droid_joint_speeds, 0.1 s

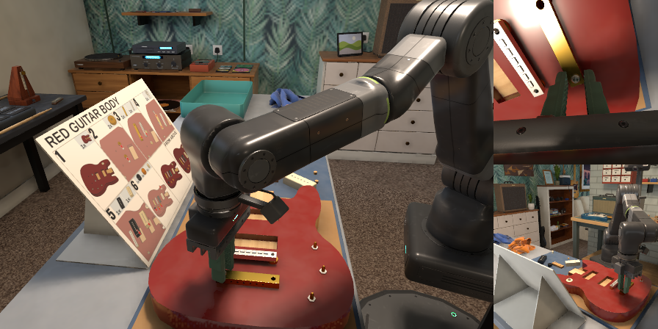R joints -54 50 49 0 81 -124, 490 486 83, 0 0 -100, 3 100 0, 18. Torso joints 337. Camera 307 824 471, 34 -82 -47, -92 -39 0

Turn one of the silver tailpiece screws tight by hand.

[0.00, 0.01, -0.02, 0.00, 0.02, -0.65, 1.00, 0.000]
